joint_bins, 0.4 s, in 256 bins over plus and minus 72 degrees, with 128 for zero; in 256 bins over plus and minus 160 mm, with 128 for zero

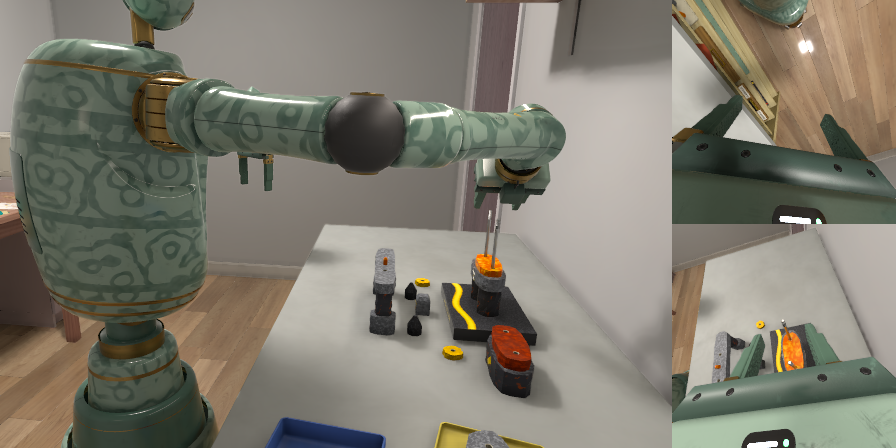R joints 93 72 -87 75 -67 68 -79, 579 -423 238, 49 59 -64, 77 -64 0, 57. L joints 103 56 -96 128 125 -105 114, 382 220 183, 0 0 -100, -15 99 0, 110. Torso joints 329. Base. Camera -141 -972 422, 53 80 -26, 84 -55 2

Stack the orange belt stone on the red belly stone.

122 126 121 126 139 118 120 133 128 128 128 128 128 128 128 255 128 128 128 128
